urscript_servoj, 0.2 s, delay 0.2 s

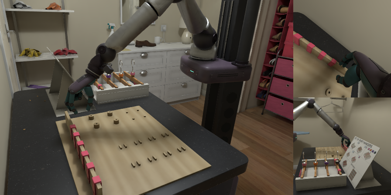R joints -33 56 -26 83 69 16 -52, 672 190 860, 0 0 -100, 97 24 0, 34, tips 15 22 124, 23 71 125, 7 71 125, -10 40 66, -21 39 60. Torso joints 692. Base. Camera 649 987 1223, -27 -89 -37, -96 27 3
servoj([-0.5738, 0.9770, -0.4493, 1.4433, 1.1967, 0.2718, -0.8996])
rq_move(164)
set_thumb([0.015, 0.022, 0.124])
set_index([0.023, 0.071, 0.125])
set_middle([0.007, 0.071, 0.125])
set_ring([-0.010, 0.040, 0.066])
set_little([-0.021, 0.039, 0.060])
set_torso([0.692])
set_base([0.000, 0.000, 0.0000])

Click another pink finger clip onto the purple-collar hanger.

servoj([-0.6573, 1.1440, -0.5797, 1.2343, 1.1204, 0.3491, -0.6426])
set_thumb([0.015, 0.021, 0.124])
set_little([-0.021, 0.039, 0.059])
set_base([0.000, 0.000, 0.0004])
